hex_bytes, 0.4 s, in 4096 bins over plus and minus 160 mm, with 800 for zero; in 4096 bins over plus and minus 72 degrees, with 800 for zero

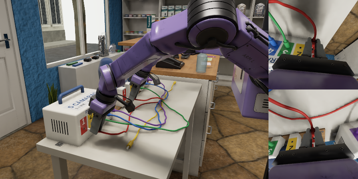R -8 363 969, -32 94 13, -39 -1 -92, 14. L -133 364 661, -32 94 13, -39 0 -92, 14. Base. Camera 428, 0 32 95, 100 0 0

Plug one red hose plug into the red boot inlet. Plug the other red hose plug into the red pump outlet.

7827D684D800800800FFF76F82182B800800800FFF800800800
